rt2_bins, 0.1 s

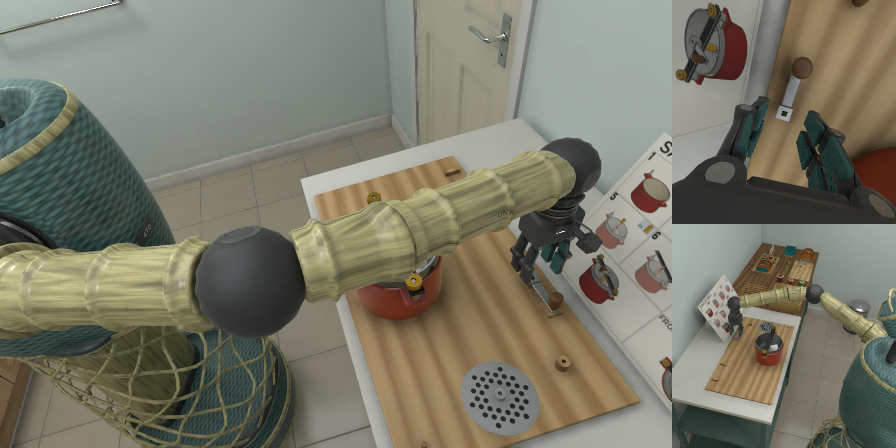R 961 8 75, 0 1 -100, -93 -38 0, 49. Camera 757 -513 747, -21 67 -72, 98 13 -16

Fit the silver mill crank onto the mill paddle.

0 128 129 123 128 128 128 145
